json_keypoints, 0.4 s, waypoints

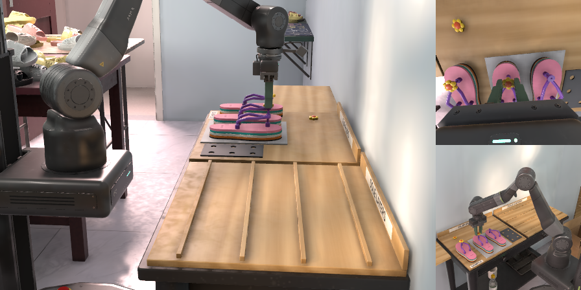R 520 284 86, 0 0 -100, -1 -100 0, 25. Base. Camera 531 -1320 459, -9 95 -30, 100 9 -1
{"arm": {"points": [520.2, 283.9, 206.3, 520.0, 306.6, 86.4, 519.6, 261.6, 86.3]}, "base": [0.0, 0.0, 0.000]}

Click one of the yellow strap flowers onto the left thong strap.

{"arm": {"points": [519.9, 283.6, 196.9, 519.5, 293.8, 76.9, 519.3, 273.5, 76.9]}, "base": [0.0, -0.1, 0.000]}
